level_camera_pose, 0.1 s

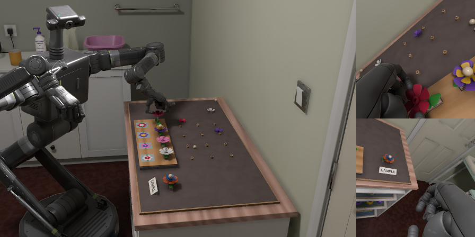R -361 633 1269, 0 100 0, 89 0 -45, 14, tips 17 27 106, 18 67 108, 6 43 74, -10 40 66, -21 39 60. L -79 811 1730, 0 100 0, -99 0 -14, 27, tips 16 -18 107, 16 -77 108, 6 -43 69, -10 -41 62, -21 -40 56. Base. Camera 893, 1 43 90, 100 -2 0
R410658567500600500589500455014t500500500i500500500m500500500r500500500l500500500 L480703682500600500401500486027t500500500i500500500m500500500r500500500l500500500 B500500500

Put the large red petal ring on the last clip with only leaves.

Rl500500501 L480703683500600500401500486023t500498500i500504500l500500501
